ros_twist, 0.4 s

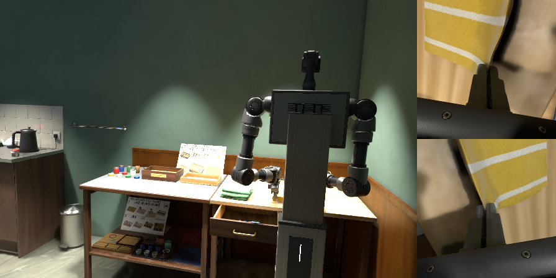R 406 -102 843, 45 7 -89, 89 0 46, 3. L 404 135 842, 46 -6 -89, -89 -1 -46, 3. Base. Camera -1502 104 1423, 96 25 -12, 26 -97 3

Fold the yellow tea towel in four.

right_twist: {linear: {x: -0.080, y: -0.001, z: -0.037}, angular: {x: 0.00, y: -0.06, z: 0.00}}
right_gripper: {position: 0.003}
left_twist: {linear: {x: -0.078, y: 0.000, z: -0.037}, angular: {x: 0.00, y: -0.08, z: -0.02}}
left_gripper: {position: 0.003}
cmd_vel: {linear: {x: 0.000, y: 0.000}, angular: {z: 0.000}}
